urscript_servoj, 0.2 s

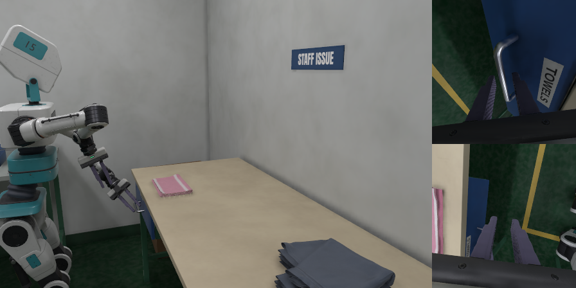R joints 104 27 -116 136 66 -75 24, 351 -95 901, 34 0 -94, -94 0 -34, 28. L joints 53 42 -107 89 -13 -19 24, 504 115 675, 57 -47 -68, 77 0 64, 32. Torso joints 373. Base. Camera 306 -1814 1441, 33 92 -21, 94 -34 -2
servoj([1.8209, 0.4691, -2.0160, 2.3822, 1.1435, -1.3102, 0.4186]) # right
rq_move(200) # right
servoj([0.9325, 0.7250, -1.8700, 1.5521, -0.2222, -0.3290, 0.4265]) # left
rq_move(191) # left
set_torso([0.373])
set_base([0.000, 0.000, 0.0000])

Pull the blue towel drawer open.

rq_move(201) # left
